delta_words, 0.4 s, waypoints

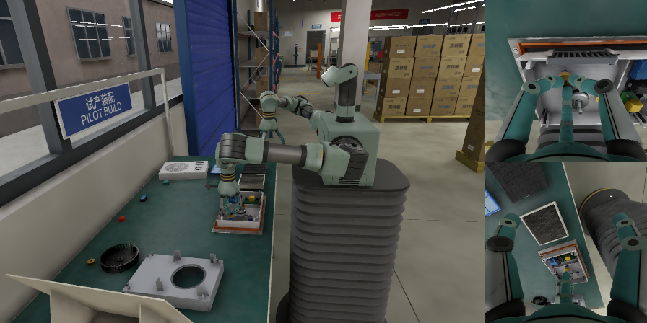R 116 501 1484, -1 100 0, 53 0 -85, 142, tips 0 -82 147, 71 41 146, -71 41 146. L -79 674 1141, 0 100 0, -37 0 93, 11, tips 0 13 146, 8 -8 146, -15 -7 147. Base. Camera 1545, -1 36 93, 100 3 0

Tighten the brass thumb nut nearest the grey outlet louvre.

R left 1t500500500i500500500m500500500 L left 2 ccw 21 open 3t500500499i513501505m506501498 B500500500
